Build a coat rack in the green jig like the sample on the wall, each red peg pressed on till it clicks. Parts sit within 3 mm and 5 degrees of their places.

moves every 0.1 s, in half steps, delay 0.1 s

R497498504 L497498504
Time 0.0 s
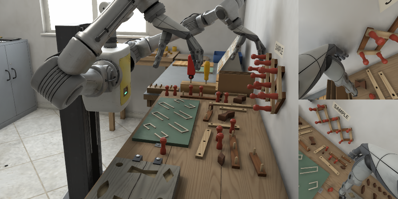C519 R522543449500600500599500487104t509490633i525612635m507613635r489613631e445547410 L610557552500600500401500513104t509510633i525388635m507387635r489387631e560528637

L487498505
L469498510
L467498511
L481498508
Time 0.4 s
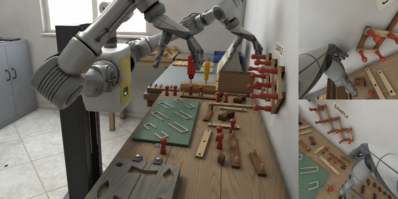C519 R522544449500600500599500487104t509490633i525612635m507613635r489613631e445547410 L606557553500600500401500513104t509510633i525388635m507387635r489387631e559528638

R498498501
hold
hold
hold
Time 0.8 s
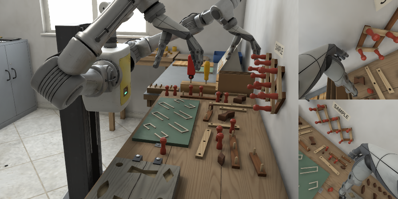C519 R522544449500600500599500487104t509490633i525612635m507613635r489613631e445547410 L605557553500600500401500513104t509510633i525388635m507387635r489387631e559527639

hold
L496496505
hold
L497496504
hold
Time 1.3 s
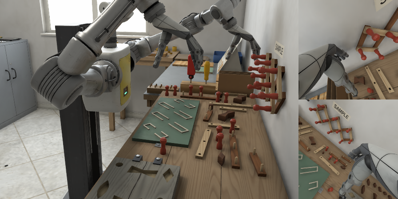C519 R522543449500600500599500487104t509490633i525612635m507613635r489613631e445547410 L605557553500600500401500513104t509510633i525388635m507387635r489387631e559527639

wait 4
Re499498498 Le504498498
hold
Re501498497 L496500502e504494500
R499500503e501498497 Le505492502
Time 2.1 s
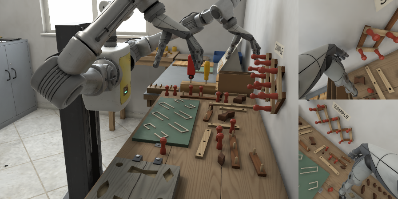C519 R522543449500600500599500487104t509490633i525612635m507613635r489613631e445547409 L605557553500600500401500513104t509510633i525388635m507387635r489387631e559526639

Re500496496 L499500503e505490502
R497500504e500498496 Le505492502
Re500498496 Le505490502
Re500496496 Le505486502
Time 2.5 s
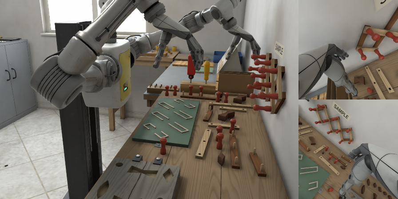C519 R522544449500600500599500487104t509490633i525612635m507613635r489613631e446546409 L605557553500600500401500513104t509510633i525388635m507387635r489387631e560524640

Re500496496 Le505486502
Re498496496 Le505486502
Re498496496 Le505484502
Re498496496 Le505482502
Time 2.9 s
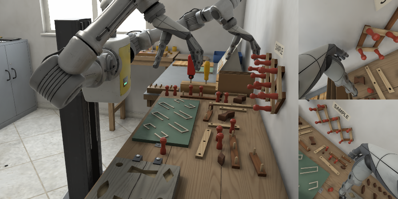C519 R522544449500600500599500487104t509490633i525612635m507613635r489613631e445546408 L605557553500600500401500513104t509510633i525388635m507387635r489387631e561521641

Re498496496 Le505482502
Re496496497 Le505484502
Re497494499 Le505484502
Re496494500 Le507484501
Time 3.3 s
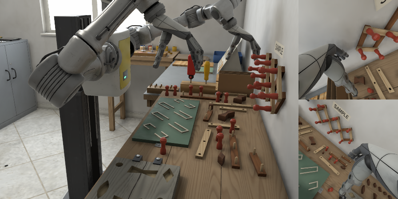C519 R522544449500600500599500487104t509490633i525612635m507613635r489613631e445545407 L605557553500600500401500513104t509510633i525388635m507387635r489387631e561517642

Re494494501 Le507482501
Re494494501 Le507480501
Re492494502 Le505478502
Re492494502 Le504480500
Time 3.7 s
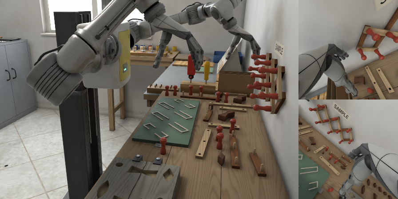C519 R522544449500600500599500487104t509490633i525612635m507613635r489613631e444544407 L605557553500600500401500513104t509510633i525388635m507387635r489387631e563512643

Re493494504 Le504484500
Re493494504 Le504484500
Re491494505 Le504482500
Re489494506 Le504482500
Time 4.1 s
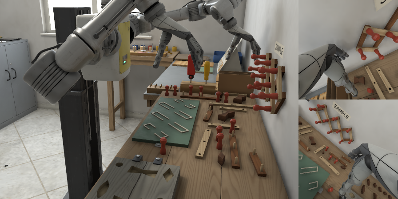C519 R522544449500600500599500487104t509490633i525612635m507613635r489613631e442543408 L605557553500600500401500513104t509510633i525388635m507387635r489387631e563508643

Re488492507 Le504482498
Re488492507 Le504482498
Re489492508 Le504482498
Re487490509 Le504482498
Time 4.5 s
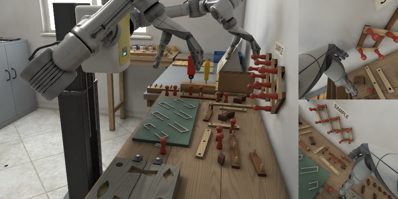C519 R522544449500600500599500487104t509490633i525612635m507613635r489613631e440541409 L605557553500600500401500513104t509510633i525388635m507387635r489387631e564503643

Re487490509 Le504482498
Re488492511 Le503484496
Re486490512 Le503482496
Re484488513 Le503480496
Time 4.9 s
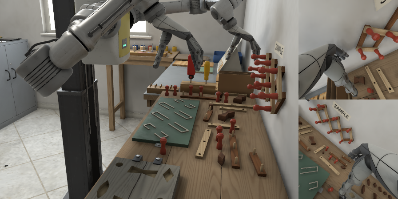C519 R522544449500600500599500487104t509490633i525612635m507613635r489613631e437540412 L605557553500600500401500513104t509510633i525388635m507387635r489387631e565499643

Re484488513 L497498504e503482496
Re486488512 Le503484496
Re488488511 Le503486496
Re490490510 Le503488496
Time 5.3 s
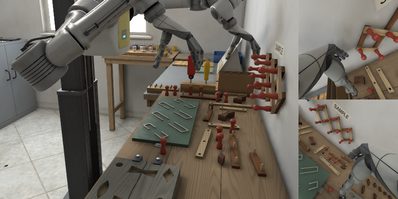C519 R522544449500600500599500487104t509490633i525612635m507613635r489613631e433537415 L605557553500600500401500513104t509510633i525388635m507387635r489387631e565495643

Re491490509 Le503490496
Re493490508 Le501490497
Re495492507 Le501492497
Re497492506 L499496503e501494497
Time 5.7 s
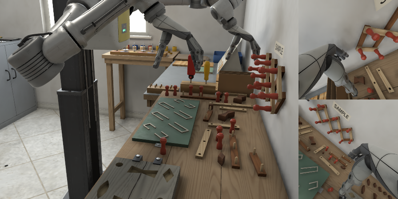C519 R522544449500600500599500487104t509490633i525612635m507613635r489613631e430535417 L605557553500600500401500513104t509510633i525388635m507387635r489387631e565492643

Le504494498
hold
Re501496502 Le501498497
hold
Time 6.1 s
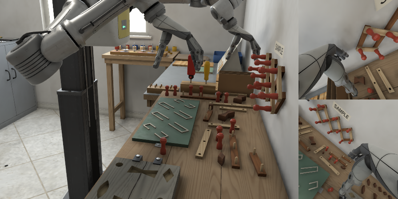C519 R522544449500600500599500487104t509490633i525612635m507613635r489613631e429534418 L605557553500600500401500513104t509510633i525388635m507387635r489387631e566491642

hold
hold
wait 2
Rr500493501
Rr499465497
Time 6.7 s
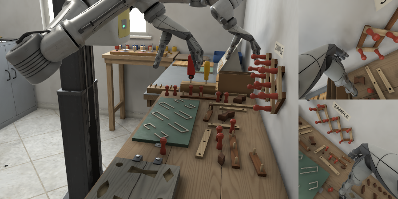C519 R522544449500600500599500487104t509490633i525612635m507613635r489613631e428534418 L605557553500600500401500513104t509510633i525388635m507387635r489387631e566491642

Ri501500500r500435471
Rr500443448
Rr503470446
Rr501494473
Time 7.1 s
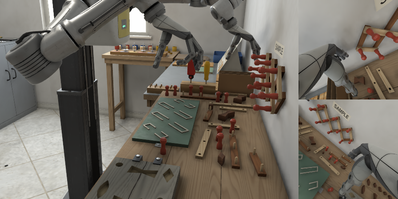C519 R522544449500600500599500487104t509490633i526612635m507613635r488549603e429534418 L605557553500600500401500513104t509510633i525388635m507387635r489387631e566491642

Rr501499492
Rr500500496
R497496504
R499498507503500501500
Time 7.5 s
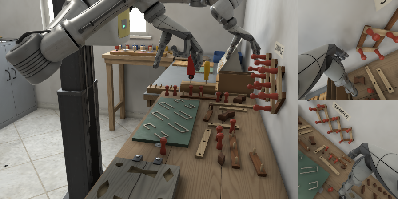C519 R522544449500600500599500487104t509490633i526612635m507613635r489543575e429534418 L605557553500600500401500513104t509510633i525388635m507387635r489387631e566491642

R501500515509502500500e504498500
R502500526518504500500e502498499
R502502538526504502500e504498498
R505502547533506503500e508500498
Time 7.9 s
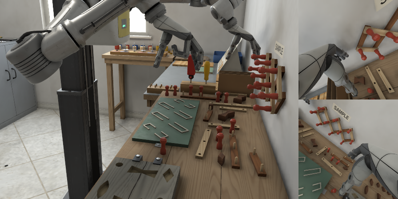C519 R522544452500600507599501486104t509490633i526612635m507613635r489543572e429533418 L605557553500600500401500513104t509510633i525388635m507387635r489387631e566490642

R508500557543510504500e510498497
R507496564552514508500e510498497
R507490569558516512500e510498497
R508484570566520517500e510498497
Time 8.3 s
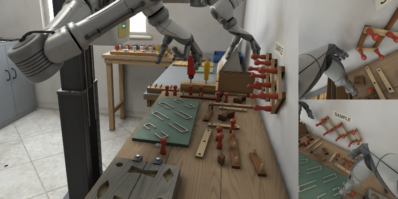C519 R524544465497593537597511480104t509490633i526612635m507613635r489543572e430533418 L605557553500600500401500513104t509510633i525388635m507387635r489387631e566490642

R509476572574526524500e510500497
R514468569580532530500e510500497
R520462562586536538500e510500497
R528458548592540549500e510500497
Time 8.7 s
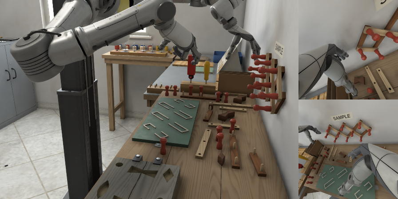C519 R526538481494561579589540476104t509490633i526612635m507613635r489543572e432532417 L605557553500600500401500513104t509510633i525388635m507387635r489387631e566490642

R539458531595546558500e510500497
R550462514598550570500e512496496
R561472495601552580500e512498496
R572488473603554590500e514498497
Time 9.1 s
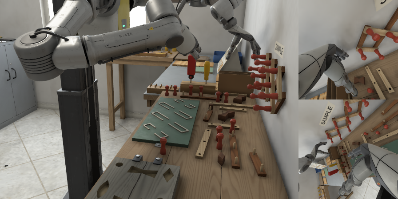C519 R535528489512498599555583495104t509490633i526612635m507613635r489543572e434531416 L605557553500600500401500513104t509510633i525388635m507387635r489387631e566490642

R577508457604554601500e513494495
R575532449607552611500e515492494
R565552452607546615500e517488493
R549558465603534613500e519482490
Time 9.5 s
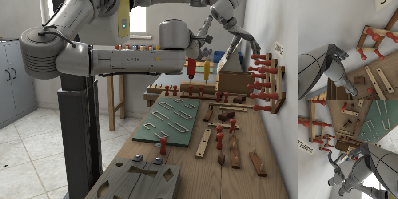C519 R551526481558461571503589546104t509490633i526612635m507613635r489543572e436529415 L605557553500600500401500513104t509510633i525388635m507387635r489387631e566490642

R528552485597520605500e525474487
R514534504591508594500e526470486
R506516515584502582500e533464485
R509500513573502570500e534458484
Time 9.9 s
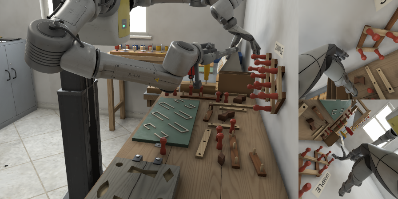C519 R563540474594494533468509594104t509490633i526612635m507613635r489543572e441524412 L605557553500600500401500513104t509510633i525388635m507387635r489387631e566490642

R522496502561508558500e537454485
R536502487545516551500e540450486
R548516470526524545500e543444486
R551528455505530543500e539438488
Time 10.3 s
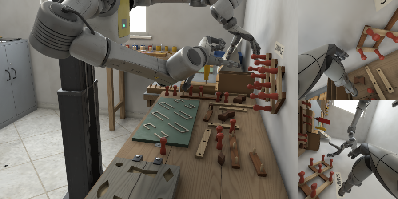C519 R568542474592523532482453586104t509490633i526612635m506613635r489543572e448514409 L605557553500600500401500513104t509510633i525388635m507387635r489387631e566490642

R544538442489532542500e538432491
R530544434477528542500e530426493
R512546433469524544500e525430496
R493542436467518545500
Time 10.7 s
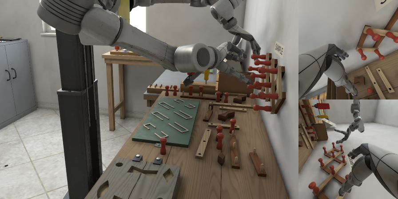C519 R577552461585552511516455588104t509490633i526612635m507613635r489543572e456500407 L605557553500600500401500513104t509510633i525388635m507387635r489387631e566490642

R472536443469512544500
R455530449475506543500e509434504
R443522460480502543500e510434506
R431512478486496542500e504444507
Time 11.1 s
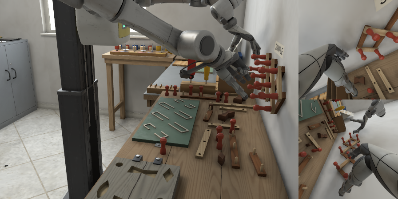C519 R572562447565575490535483592104t509490633i526612635m507613635r489543572e457486407 L605557553500600500401500513104t509510633i525388635m507387635r489387631e566490642

R429504486491494539500e497456506
R429498495496492536500e489464506
R430492501499490532500e489470506
R436488507501490527500e492472506
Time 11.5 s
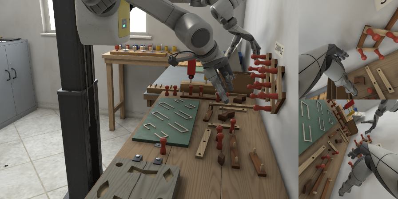C519 R558564443545588486534498594104t509490633i526612635m507613635r489543572e455474409 L605557553500600500401500513104t509510633i525388635m507387635r489387631e566490642

R442486510503490523500
R450484513506490520500
R457484514508492514500
R466486513507492512500
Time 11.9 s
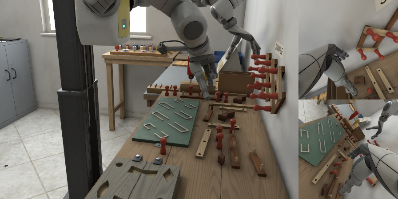C519 R544563444528595489528503596104t509490633i526612635m507613635r489543572e452468410 L605557553500600500401500513104t509510633i525388635m507387635r489387631e566490642

R474488511505494509500
R482490509503496505500
R490494507502498504500
hold
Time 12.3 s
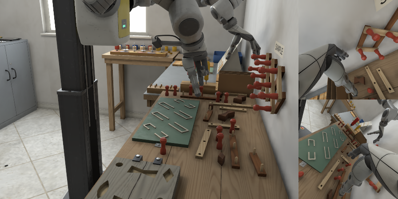C519 R537560446521598495523500597104t509490633i526612635m506613635r489543572e450466411 L605557553500600500401500513104t509510633i525388635m507387635r489387631e566490642

hold
hold
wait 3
R497496504
R496496505
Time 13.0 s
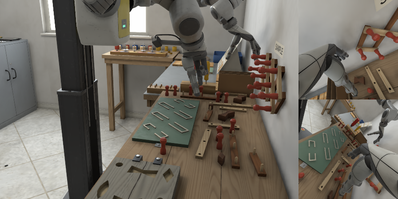C519 R537560446520598495522500597104t509490633i526612635m506613635r489543572e450466411 L605557553500600500401500513104t509510633i525388635m507387635r489387631e566490642

hold
hold
R504498495t500503501i500499500m500499500
R510498490t501506501i500495501m500496500
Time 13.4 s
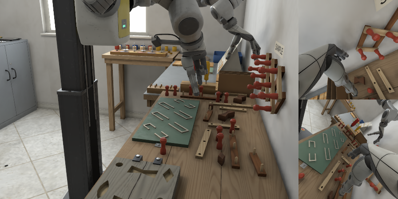C519 R536560446520598495522500597104t509490633i526612635m506613635r489543572e449466411 L605557553500600500401500513104t509510633i525388635m507387635r489387631e566490642

R517502484500502500500t501509500i500492500m500492500
R521508480501506502500t502510500i500490500m500490500
R524516473501510502500t502510500i500490500m500489500
R530522471500512504500t502510500i500491500m500490500
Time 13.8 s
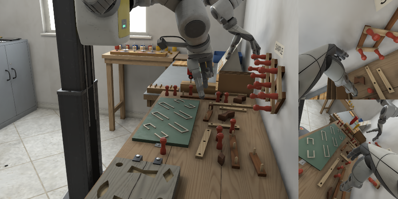C519 R541561442519598495525500597085t510501634i526601635m506603635r489543572e452468410 L605557553500600500401500513104t509510633i525388635m507387635r489387631e566490642

R534526466501518506500t502510500i500490500m500489500e537524494
R538530461501526506500t502510500i500490500m500489500
R541536458501530506500t502510500i500489500m500489500
R543542457504534507500t502510500i500489500m500489500
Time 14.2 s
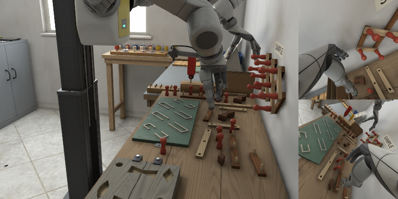C519 R549568434514599494540500592060t512513634i526589636m506589635r489543572e458473409 L605557553500600500401500513104t509510633i525388635m507387635r489387631e566490642

R541546458505536509500t501509500i500489500m500489500
R537548460504536507500t501507500i500495500m500495500
R533550464504534507500t500502500i500496500m500496500
R530550471506530506500t500502500
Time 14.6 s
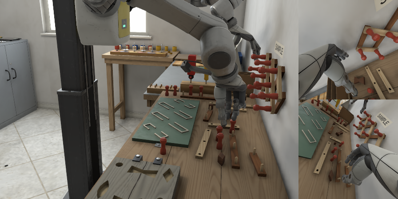C519 R558579425506600496562500579038t514524634i526578636m506579635r489543572e466481408 L605557553500600500401500513104t509510633i525388635m507387635r489387631e566490642

R522550477505526504500t500507499i499494499m500495499r500500499
R514548484502522504500t500499500i500499500m500499500r500500499
R508544489501518502500t500503500i500499500m500498500
R505538493501514502500t500498500i500502500m500501500r500500501
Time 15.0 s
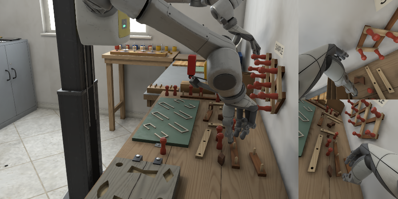C519 R562588420501600499574500567031t515527634i525574635m506575635r489543571e472488409 L605557553500600500401500513104t509510633i525388635m507387635r489387631e565490642

R504532498501510502500r500500501e522520502
R504526498500508500500t500499500e521518505
R501522502e515516503
R498516501
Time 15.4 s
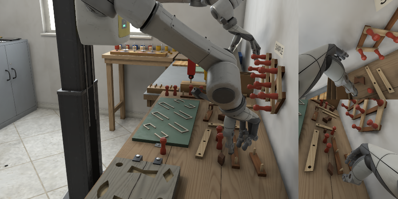C519 R563597419500600500580500561034t514526634i525576635m506576635r489543572e476493409 L605557553500600500401500513104t509510633i525388635m507387635r489387631e565490642

R498506501
hold
hold
R497506504500502500500
R499516503
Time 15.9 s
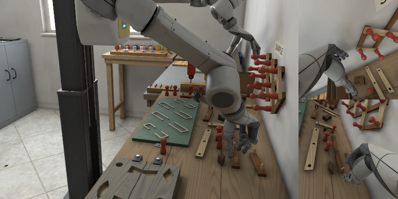C519 R563599419500600500580500561034t514526634i525576635m506576635r489543572e476494409 L605557553500600500401500513104t509510633i525388635m507387635r489387631e565490642

R499524503
R498526501
R496524502
R497518504
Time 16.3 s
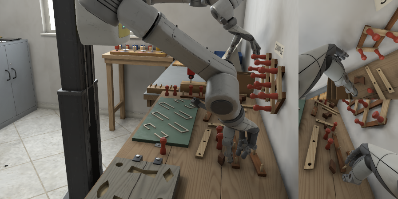C519 R563604419500600500580500560034t514526634i525576635m506576635r489543572e478498410 L605557553500600500401500513104t509510633i525388635m507387635r489387631e565490642

R499514503
R498510501
hold
hold
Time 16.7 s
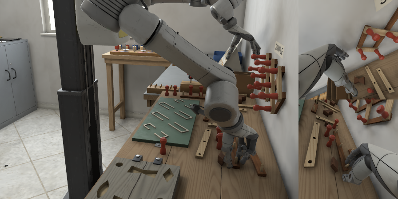C519 R563607419500600500580500560034t514526634i525576635m506576635r489543572e478501410 L605557553500600500401500513104t509510633i525388635m507387635r489387631e565490642

R493500495
R488500486
R484500479i501500500
R484500479
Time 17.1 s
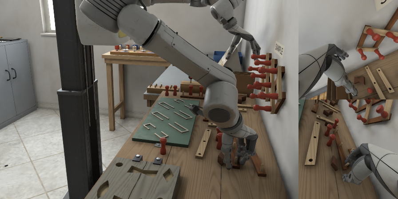C519 R563607417500600500580500560034t514526634i525577635m506576635r489543572e478501410 L605557553500600500401500513104t509510633i525388635m507387635r489387631e566490642

R484500479i500500501
R484500479
R484500479i499498500
R485502481i499496500
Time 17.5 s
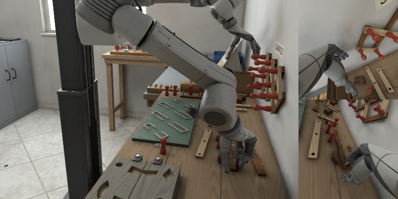C519 R560607413500600500580499560036t514525634i526579636m506576635r489543572e475502409 L605557553500600500401500513104t509510633i525388635m507387635r489387631e566490642

R489502488
R493500495
R495492498i499496499
R496480502i500496499
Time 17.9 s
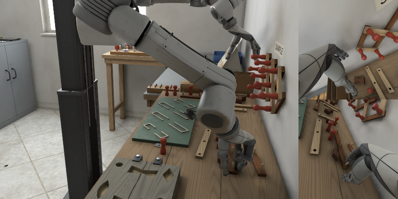C519 R558607410500600501580499560035t514525634i526578636m506576635r489543572e474502409 L605557553500600500401500513104t509510633i525388635m507387635r489387631e566490642

R501468511i500499499e506476499
R504464520500502500500i500501500
R508470532498518501500
R510480540498536501500
